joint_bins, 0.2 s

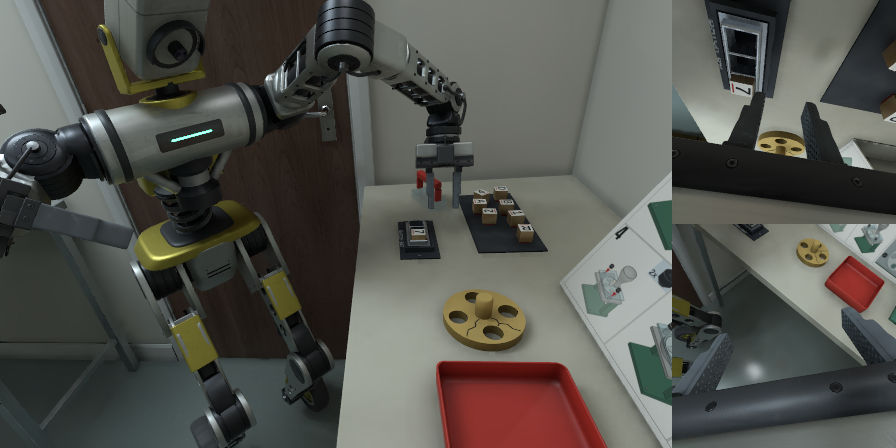R joints 44 54 -5 121 -69 92 -46, 370 -183 270, 19 77 -61, 93 6 36, 110. L joints 118 -7 117 116 86 79 32, 363 387 83, 27 -31 -91, 73 69 -2, 38. Torso joints 335. Camera 802 -188 452, -72 49 -49, 61 78 -11

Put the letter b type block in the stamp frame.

128 128 128 128 128 128 128 255 121 152 120 97 121 134 132 88 128
